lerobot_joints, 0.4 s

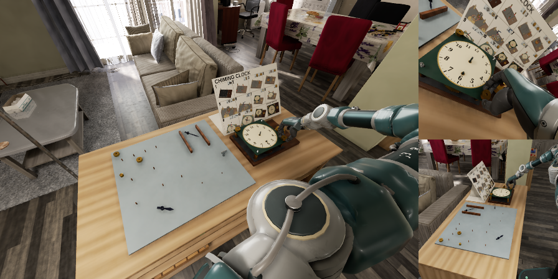R joints 70 121 -110 85 135 -21 -41, 184 -696 89, -1 0 -100, 90 -44 -1, 18, tips 13 29 124, 24 62 125, 6 62 124, -10 43 56, -22 42 51. Torso joints 654. Base. Head -49 47. Camera 102 -67 645, 45 -51 -73, -75 -66 0
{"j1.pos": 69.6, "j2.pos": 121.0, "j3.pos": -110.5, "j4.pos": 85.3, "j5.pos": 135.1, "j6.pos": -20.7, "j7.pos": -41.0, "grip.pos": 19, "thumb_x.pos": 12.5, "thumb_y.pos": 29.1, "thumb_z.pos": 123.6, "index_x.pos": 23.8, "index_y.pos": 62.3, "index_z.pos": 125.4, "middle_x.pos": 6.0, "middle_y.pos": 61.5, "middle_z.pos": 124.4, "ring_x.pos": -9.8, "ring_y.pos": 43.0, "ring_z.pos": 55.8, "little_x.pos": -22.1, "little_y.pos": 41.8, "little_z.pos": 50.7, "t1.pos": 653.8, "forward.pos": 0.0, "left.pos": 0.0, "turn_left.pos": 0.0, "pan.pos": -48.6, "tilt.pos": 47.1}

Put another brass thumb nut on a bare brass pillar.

{"j1.pos": 40.4, "j2.pos": 118.5, "j3.pos": -99.8, "j4.pos": 92.1, "j5.pos": 131.8, "j6.pos": -2.4, "j7.pos": -10.0, "grip.pos": 3, "thumb_x.pos": 16.9, "thumb_y.pos": 41.9, "thumb_z.pos": 120.6, "index_x.pos": 22.3, "index_y.pos": 53.7, "index_z.pos": 122.8, "middle_x.pos": 6.0, "middle_y.pos": 57.2, "middle_z.pos": 123.3, "ring_x.pos": -9.8, "ring_y.pos": 43.2, "ring_z.pos": 55.7, "little_x.pos": -21.8, "little_y.pos": 41.8, "little_z.pos": 50.7, "t1.pos": 653.5, "forward.pos": 0.0, "left.pos": 0.1, "turn_left.pos": 0.0, "pan.pos": -48.5, "tilt.pos": 47.1}
